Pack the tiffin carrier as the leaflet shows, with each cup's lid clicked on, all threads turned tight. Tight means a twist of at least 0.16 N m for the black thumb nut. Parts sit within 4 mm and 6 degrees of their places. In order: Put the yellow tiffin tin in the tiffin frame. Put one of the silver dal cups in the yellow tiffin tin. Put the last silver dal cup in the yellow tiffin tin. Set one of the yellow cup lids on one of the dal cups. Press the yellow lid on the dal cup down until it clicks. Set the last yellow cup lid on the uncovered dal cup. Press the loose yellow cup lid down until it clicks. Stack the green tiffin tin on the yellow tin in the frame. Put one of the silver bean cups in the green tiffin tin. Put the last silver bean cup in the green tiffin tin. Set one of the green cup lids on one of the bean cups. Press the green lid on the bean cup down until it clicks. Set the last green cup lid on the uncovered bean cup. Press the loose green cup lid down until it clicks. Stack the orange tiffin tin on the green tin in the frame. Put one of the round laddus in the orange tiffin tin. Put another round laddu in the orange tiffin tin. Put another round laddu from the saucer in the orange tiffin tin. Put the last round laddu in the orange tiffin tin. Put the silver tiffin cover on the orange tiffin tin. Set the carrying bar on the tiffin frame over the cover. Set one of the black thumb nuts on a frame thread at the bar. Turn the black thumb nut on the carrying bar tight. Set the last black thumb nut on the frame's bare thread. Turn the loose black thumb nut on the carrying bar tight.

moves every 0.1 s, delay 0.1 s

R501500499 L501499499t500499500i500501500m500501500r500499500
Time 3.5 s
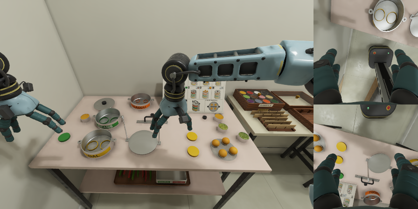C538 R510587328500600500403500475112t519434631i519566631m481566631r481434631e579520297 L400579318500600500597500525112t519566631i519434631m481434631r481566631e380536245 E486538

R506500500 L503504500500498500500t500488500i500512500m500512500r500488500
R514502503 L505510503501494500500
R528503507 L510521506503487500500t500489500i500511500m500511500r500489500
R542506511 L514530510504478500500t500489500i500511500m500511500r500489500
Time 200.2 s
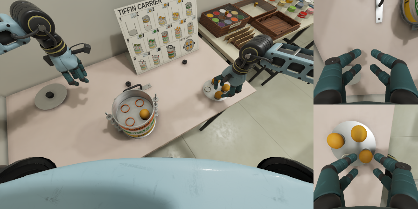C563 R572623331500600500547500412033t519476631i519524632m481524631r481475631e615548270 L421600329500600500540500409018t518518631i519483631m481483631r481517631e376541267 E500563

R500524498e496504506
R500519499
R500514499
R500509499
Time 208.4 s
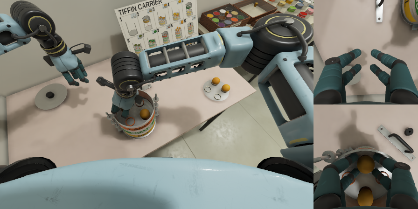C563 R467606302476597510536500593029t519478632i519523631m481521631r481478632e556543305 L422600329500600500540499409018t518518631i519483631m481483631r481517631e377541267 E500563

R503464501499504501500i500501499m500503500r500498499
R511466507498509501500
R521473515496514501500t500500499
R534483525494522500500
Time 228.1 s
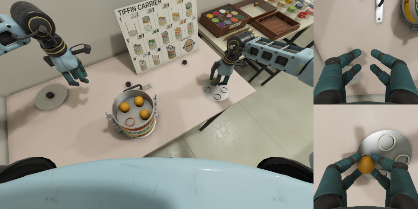C563 R572633352500600500499500400019t519484631i519519631m481518631r481484631e602553285 L421600329500600500540500409018t518518631i519483631m481483631r481517631e376541267 E500563

hold
R500491499
R499483498
R494475495500499500500
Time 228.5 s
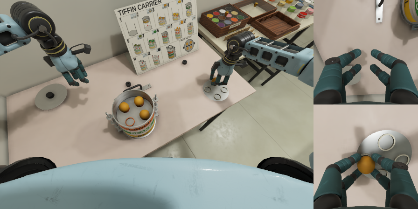C563 R572632352500600500499500400019t519484631i519519631m481518631r481484631e603553285 L421600329500600500540500409018t518518631i519483631m481483631r481517631e376541267 E500563

R486472490499497500500
R473470482498494500500
R462469476498491501500
R454467470497488501500
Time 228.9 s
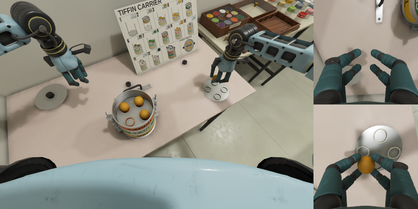C563 R567623348500600499503499400019t519484631i519519631m481518631r481484631e604549284 L421600329500600500540500409018t518518631i519483631m481483631r481517631e376541267 E500563

R449467467497485502500e497487504
R446467465496483502500e492486509
R445468465496482502500
R445468465496481503500
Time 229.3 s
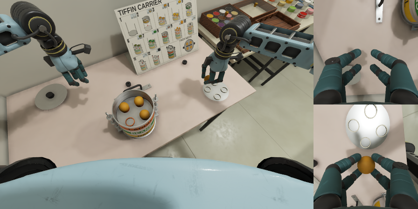C563 R551613338499600497519497402019t519484631i519519631m481518631r481484631e603545286 L421600329500600499540499409018t518518631i519483631m481483631r481517631e376541267 E500563

R445468465496480503500
R445468465496479504500
R445468464495478504500
R445468464495478504500
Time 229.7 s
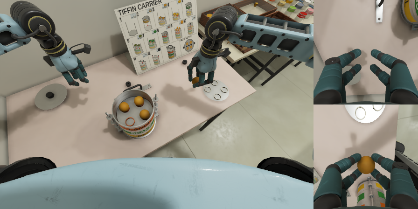C563 R535604329497600493538494408019t519484631i519519631m481518631r481484631e599542289 L421600329500600499540500409018t518518631i519483631m481483631r481517631e376541267 E500563

R445468464496477505500
R445469464496477505500
R445468465496478506500
R445468465496478505500e460487518
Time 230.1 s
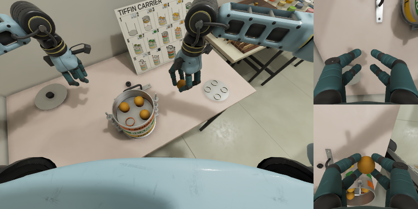C563 R515592316495599487562493422019t519484631i519519631m481518631r481484631e588538296 L421600329500600500540500409018t518518631i519483631m481483631r481517631e377541267 E500563

R445469465496479506500e459487516
R445470464497480506500
R444472464497481506500
R443477463497482506500i500493498r500504499
